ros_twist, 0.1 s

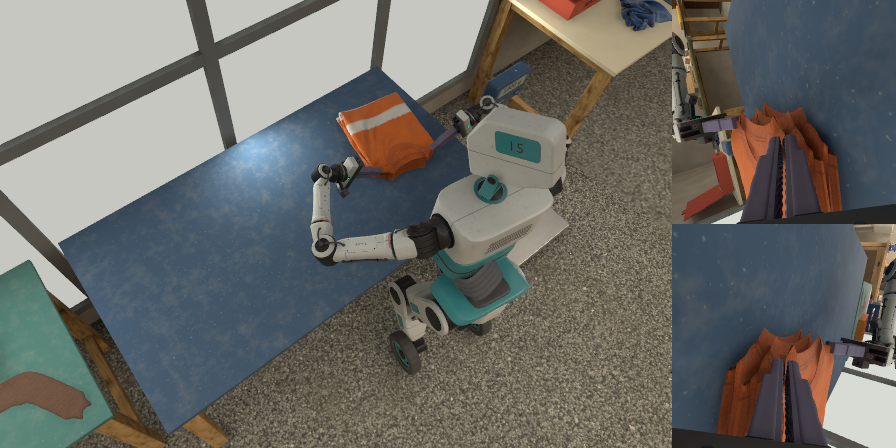R 465 -127 63, -6 90 -44, -3 43 90, 4. L 464 131 63, -5 -90 -44, 3 44 -90, 4. Base. Camera -452 848 1684, 42 -25 -87, -47 -88 3

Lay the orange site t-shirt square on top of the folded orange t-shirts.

right_twist: {linear: {x: 0.000, y: 0.010, z: 0.010}, angular: {x: 0.00, y: 0.00, z: 0.00}}
right_gripper: {position: 0.013}
left_twist: {linear: {x: 0.000, y: 0.000, z: 0.020}, angular: {x: 0.00, y: 0.00, z: 0.00}}
left_gripper: {position: 0.013}
cmd_vel: {linear: {x: 0.000, y: 0.000}, angular: {z: 0.00}}
